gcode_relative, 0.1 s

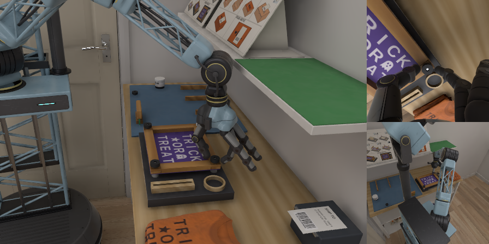R 579 628 89, 1 7 -100, 75 66 5, 35, tips 0 -31 176, 30 122 159, 0 28 178, -30 124 157. Base. Camera 1329 225 621, -83 32 -45, 34 94 4

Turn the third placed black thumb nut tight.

G91 G1 X0.4 Y0.5 Z0.3 A0.0 B0.0 C-0.5 S28.2
M100 (thumb) 0.0 2.0 0.0
M100 (index) 0.0 -1.1 1.1
M100 (middle) 0.0 -2.5 0.0
